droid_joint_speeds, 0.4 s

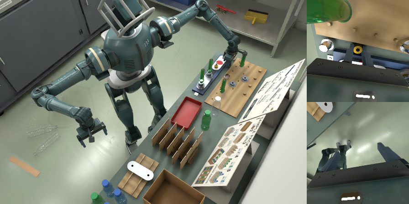R joints 67 87 -57 114 -87 100 -153, 356 -420 199, 0 0 -100, 0 -100 0, 110. L joints 83 103 -109 92 91 -64 9, 258 608 14, 0 0 -100, 34 -94 0, 24. Torso joints 431. Base. Camera 1091 -471 1350, -52 29 -80, 55 83 -6

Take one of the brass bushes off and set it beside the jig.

[0.00, 0.00, 0.00, 0.00, 0.00, 0.00, 0.00, 0.00, 0.00, 0.00, 0.00, 0.01, -0.01, 0.00, 0.01, 0.65, 0.000, 0.000, 0.000, 0.000]
